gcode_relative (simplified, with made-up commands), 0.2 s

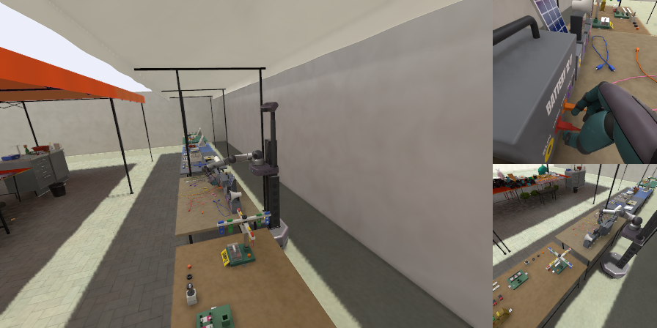R 520 -50 72, -55 6 -83, 9 100 1, 15, tips 14 26 125, 15 69 126, 6 43 73, -10 41 65, -22 40 57. Base. Camera 787 2082 882, -26 -93 -27, -96 29 -5

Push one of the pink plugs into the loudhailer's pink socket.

G91 G1 X6.7 Y0.7 Z28.3 A1.1 B-2.4 C-4.8 S15.3
M100 (ring) 0.1 0.0 1.0
M100 (little) -0.3 -0.2 1.7
